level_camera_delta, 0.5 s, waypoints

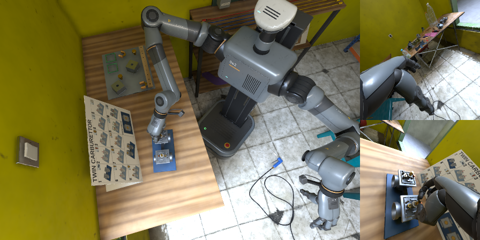R -134 946 318, -1 100 1, -53 0 -85, 3, tips 17 33 108, 25 59 109, 6 44 70, -13 42 62. L 460 825 -19, -1 100 0, -16 0 99, 96, tips 17 13 122, 29 -106 123, 6 -107 125, -18 -107 121. Base. Camera 1064, -3 92 39, 100 3 0

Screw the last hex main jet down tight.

R500500497500421499501t500500500i500500500m500500503r500499505 L500501500 B500500500
